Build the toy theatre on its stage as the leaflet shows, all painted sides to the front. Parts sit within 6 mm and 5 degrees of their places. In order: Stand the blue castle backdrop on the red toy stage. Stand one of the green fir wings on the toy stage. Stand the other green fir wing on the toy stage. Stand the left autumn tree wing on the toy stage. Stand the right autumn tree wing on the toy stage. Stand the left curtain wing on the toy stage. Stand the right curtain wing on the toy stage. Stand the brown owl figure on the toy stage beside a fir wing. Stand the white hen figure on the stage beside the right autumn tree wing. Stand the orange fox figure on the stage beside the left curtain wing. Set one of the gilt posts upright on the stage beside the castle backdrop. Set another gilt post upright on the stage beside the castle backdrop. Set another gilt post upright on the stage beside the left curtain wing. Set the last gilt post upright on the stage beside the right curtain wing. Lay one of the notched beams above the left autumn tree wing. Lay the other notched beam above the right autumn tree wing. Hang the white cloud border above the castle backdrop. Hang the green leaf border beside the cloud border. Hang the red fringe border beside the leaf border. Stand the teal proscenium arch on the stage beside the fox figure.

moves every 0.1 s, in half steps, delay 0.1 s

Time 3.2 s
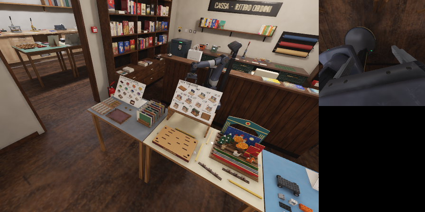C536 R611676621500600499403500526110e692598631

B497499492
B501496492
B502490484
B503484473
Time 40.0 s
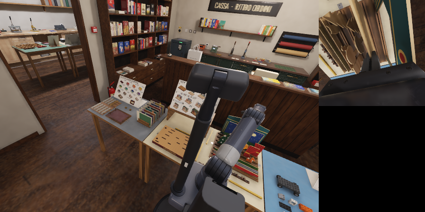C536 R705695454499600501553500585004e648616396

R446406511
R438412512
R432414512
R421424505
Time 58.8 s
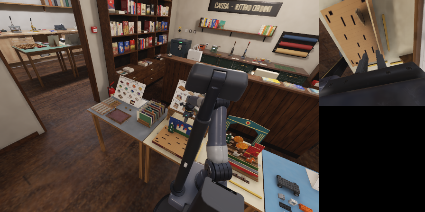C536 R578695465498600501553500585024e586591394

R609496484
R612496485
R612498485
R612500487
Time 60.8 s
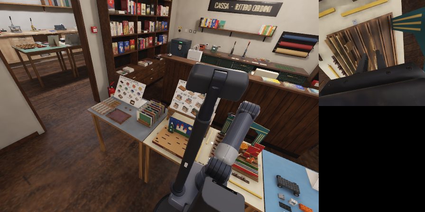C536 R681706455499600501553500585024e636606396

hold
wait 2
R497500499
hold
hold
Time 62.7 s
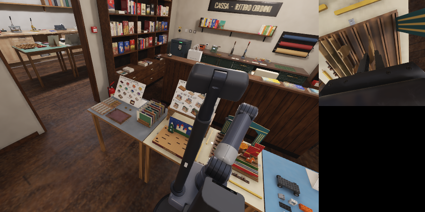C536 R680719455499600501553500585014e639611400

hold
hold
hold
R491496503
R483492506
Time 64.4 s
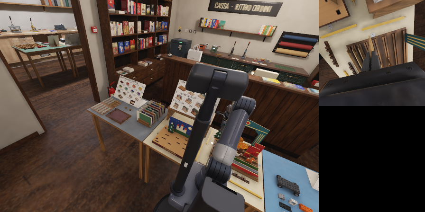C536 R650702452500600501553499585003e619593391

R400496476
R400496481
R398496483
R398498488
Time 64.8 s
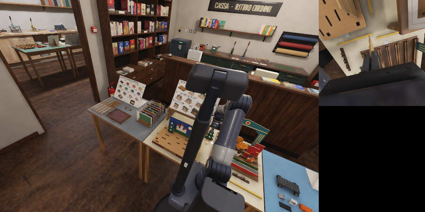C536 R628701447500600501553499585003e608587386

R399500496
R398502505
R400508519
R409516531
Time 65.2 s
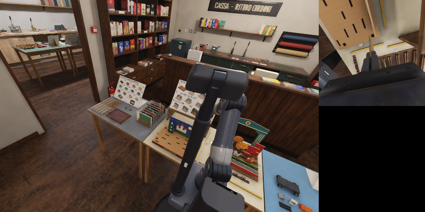C536 R605701446500600501553500585003e598585384

R427526535
R448532532
R471530521
R488526508
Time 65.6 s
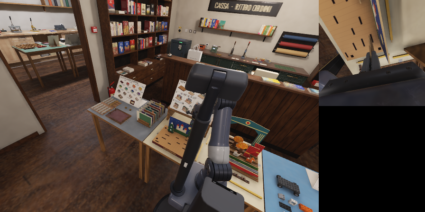C536 R588707453500600500553500585003e592589392

R498514501
hold
hold
hold
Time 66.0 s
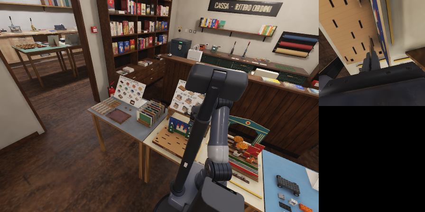C536 R586710454499600500553500585003e591591395

hold
hold
R504498499
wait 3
R501500497
hold
R501504497
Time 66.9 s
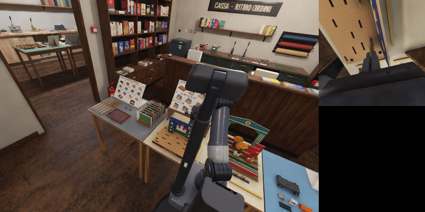C536 R587710454499600500553500585003e591591395

R502506499
R502508499
R501508497
R501508496
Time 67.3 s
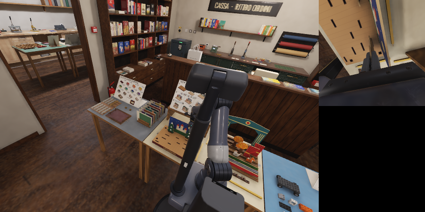C536 R587712454499600500553500585003e591592396

R501510497
R501510497
R501508497
R501508497
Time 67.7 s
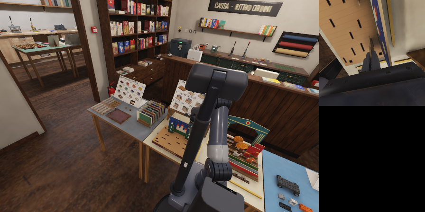C536 R587714454499600500553500585003e591593397

R501508497
R499508498
R501508497
R501508497
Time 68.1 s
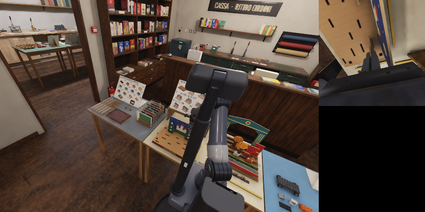C536 R587717454499600500553500585003e591594398

R501510497
hold
R501498497
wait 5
R502498499500500500513
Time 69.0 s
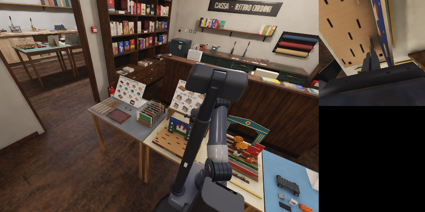C536 R587718454499600500553500585003e591595399

hold
hold
R499500498
hold
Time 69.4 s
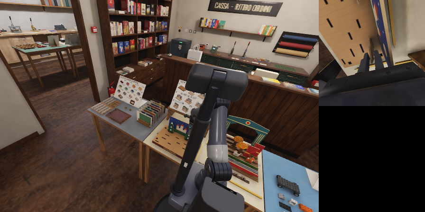C536 R587718454499600500553500585016e591595399

R503490497
R506476494
R517468488
R531468478
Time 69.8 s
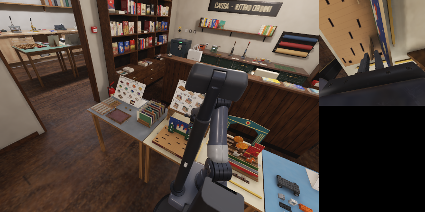C536 R588715454499600500553500585016e591593398

R549470470
R564472466500500500508
R580474467
R594478471
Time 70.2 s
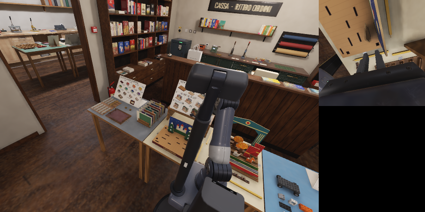C536 R602708447499600501553500585024e598588389

R603480478
R607484483
R607486491
R609488495
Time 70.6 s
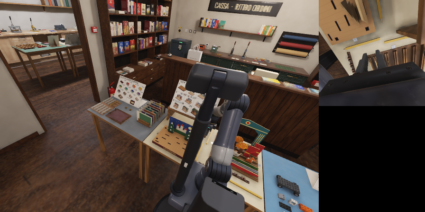C536 R622705444499600501553500585024e605586385

R607490498
R610490499
R608490499
R607488502
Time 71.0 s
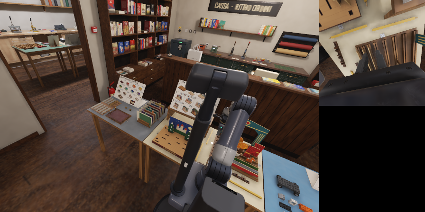C536 R646702444499600501553500585024e615589386

R609490501
R609490501
R607492502
R610494503
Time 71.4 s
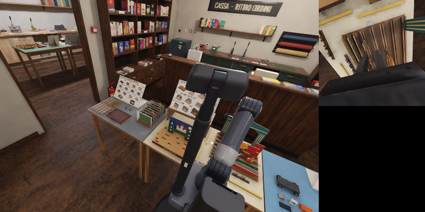C536 R670700445499600501553500585024e627594387

R605502503
R601510502
R577522500
R544534499
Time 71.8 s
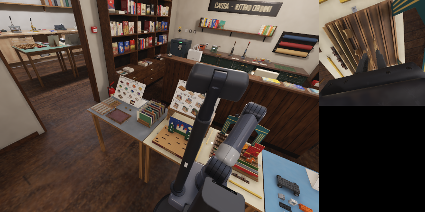C536 R693702446499600501553500585024e639603390

R517526500
hold
R499500498
hold
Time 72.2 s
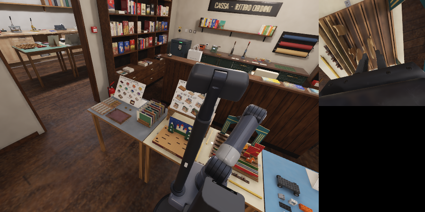C536 R697706446499600501553500585024e644608392

hold
hold
hold
R495498498
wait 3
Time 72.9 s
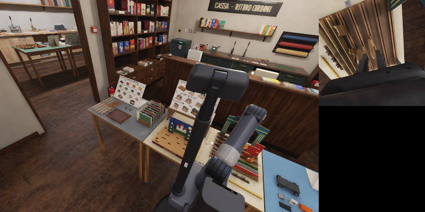C536 R696706446500600501553500585024e644608392

R499518498
R499536498
R499538498
R500530500
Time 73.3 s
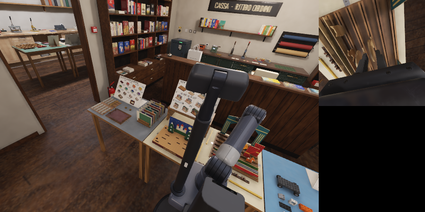C536 R696712446500600501553500585024e645610393

R499524498
R499518498
hold
hold
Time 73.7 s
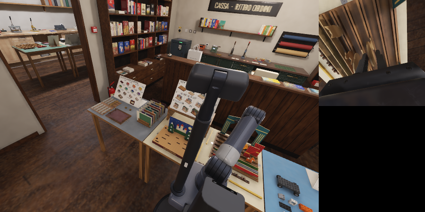C536 R696716446500600501553500585024e646612394

R497498499500500500476
hold
hold
hold
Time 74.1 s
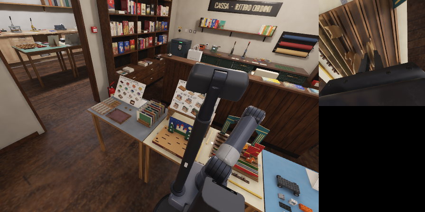C536 R696716446500600500553500585006e646612395

hold
hold
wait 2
R499486496
R499470496
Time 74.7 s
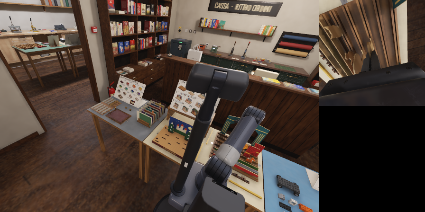C536 R696716446500600501553500585003e646612395

R495452498
R485442499
R456444501
R427450503
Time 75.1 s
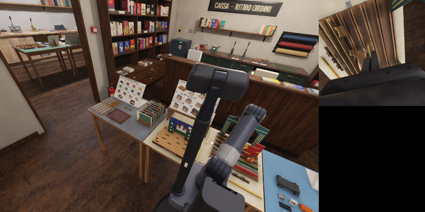C536 R694706446500600501553500585003e643608392

R406462504
R397472503
R391480503
R390484501
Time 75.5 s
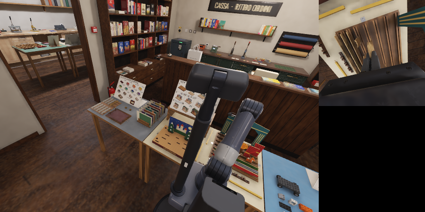C536 R673698447500600501553500585003e631597389

R392486496
R391488492
R390492490
R390494489
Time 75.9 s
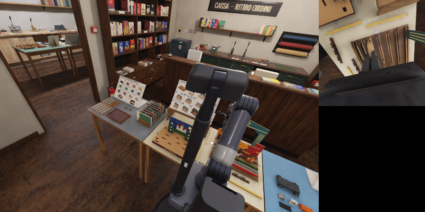C536 R646696446500600501553500585003e615588384

R391494486
R395494485
R392494483
R393496485
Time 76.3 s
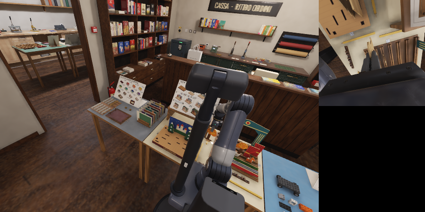C536 R622695443500600500553500585003e604583379

R390498490
R392498496
R394500506
R393500517
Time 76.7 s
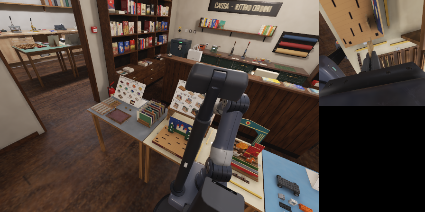C536 R597695442500600500553500585003e595582377

R397502526
R398504536
R401506544
R404506547
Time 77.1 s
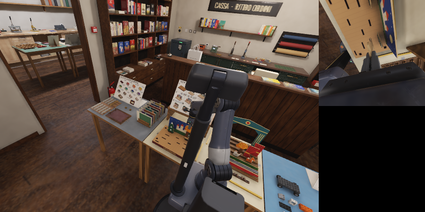C536 R577696448500600500553500585003e589584381

R405508549
R407510548
R408516550
R409522549
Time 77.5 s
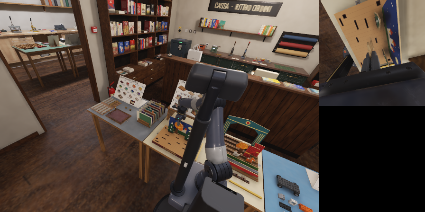C536 R556698459500600500553501585003e579590391

R422532543
R440538534
R466536518
R486528507
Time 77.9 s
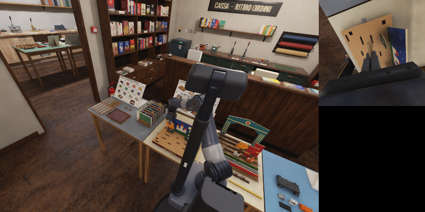C536 R540705467499600500553501585003e570600401

R498514501
hold
hold
hold
hold
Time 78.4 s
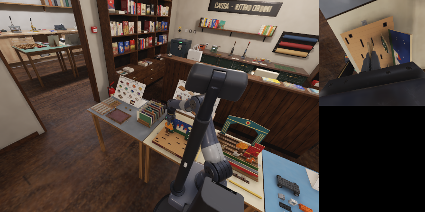C536 R539708468499600500553501585003e568603403

hold
R504498499
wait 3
R501500497
hold
R501504497
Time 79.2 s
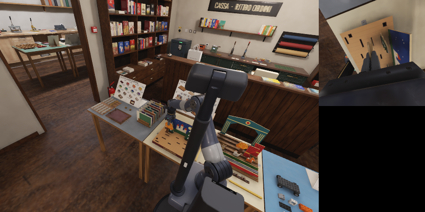C536 R540708468499600500553501585003e568603403

R501508497
R502510499
R502510499
R501510497
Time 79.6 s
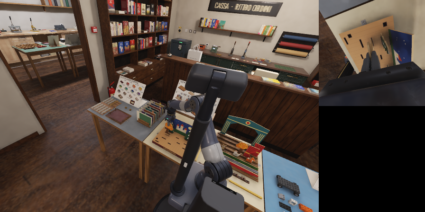C536 R540710468499600500553501585003e568603404

R501510497
R501508497
R501508497
R501508497
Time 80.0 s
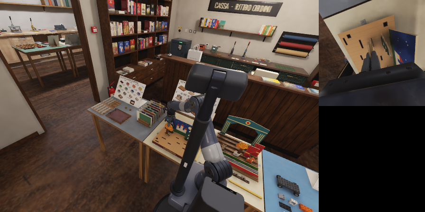C536 R540713468499600500553501585003e568604405

R501510497
R501510497
R502510499
R500506500
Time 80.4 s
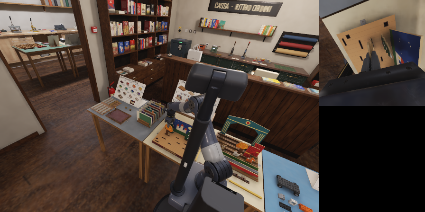C536 R540715468499600500553500585003e567605405

hold
R501502497
hold
hold
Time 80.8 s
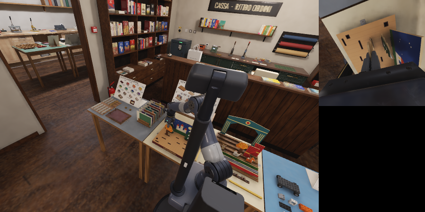C536 R540715468499600500553501585003e567606406

R502498499
hold
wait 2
R501498497500500500513
hold
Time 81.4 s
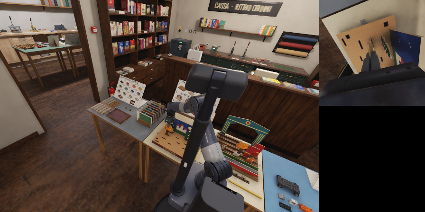C536 R540715468499600500553501585003e567606406

hold
hold
R501494497
R502480495
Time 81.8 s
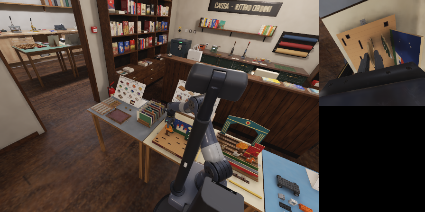C536 R540715468499600500553501585016e567606406

R508464493
R519452487
R538448480
R563446475
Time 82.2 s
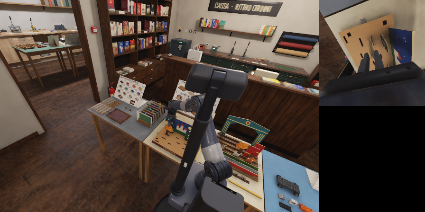C536 R542709467499600500553501585016e569602402

R585450472500500500508
R597464469
R604476469
R604482471
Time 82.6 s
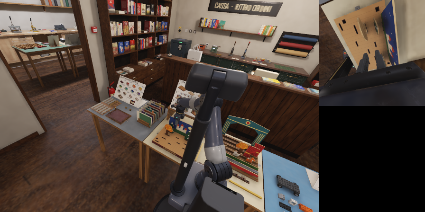C536 R559699461499600500553501585024e579592394

R607486472
R607490472
R609492472
R607494472
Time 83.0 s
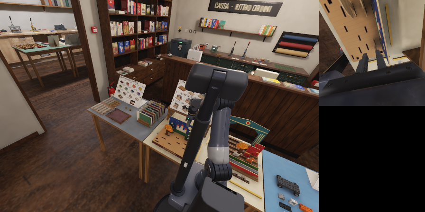C536 R585696455498600500553501585024e592586386

R609496472
R609496472
R609498472
R609498472
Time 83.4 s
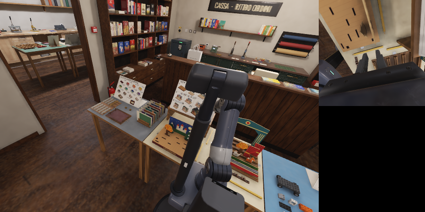C536 R606695450499600500553501585024e599585383

R607500472
R609500474
R609500474
R607500472
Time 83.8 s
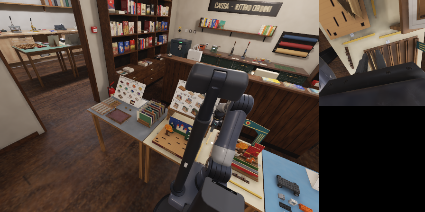C536 R630695444499600500553500585024e608585381

R607502472
R609502474
R608502474
R608504474
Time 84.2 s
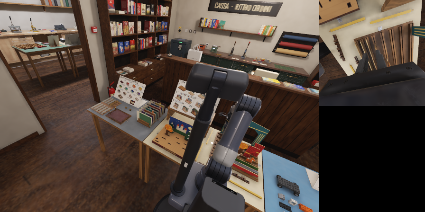C536 R654695439499600500553500585024e618587381

R607506472
R607506472502500499500
R603512474
R601522474
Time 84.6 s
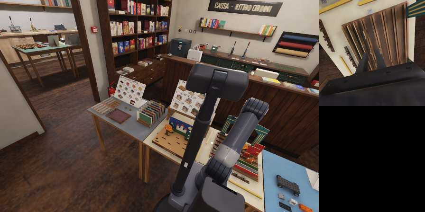C536 R678697433499600501553500585024e630592381

R589532476499500498500
R559540485
R528536494
R509518497
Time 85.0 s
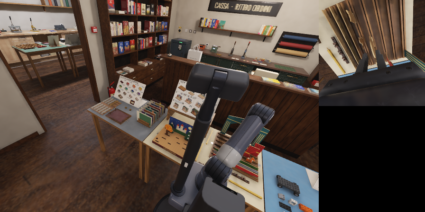C536 R697704429499600501552500585024e642600382

hold
hold
hold
hold
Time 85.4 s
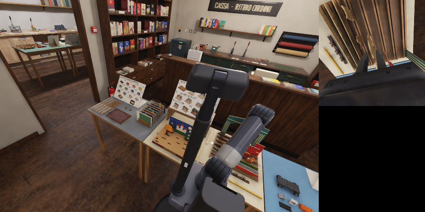C536 R698706428499600501552500585024e644601383

hold
R497498499
R496498499
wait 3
R500518500
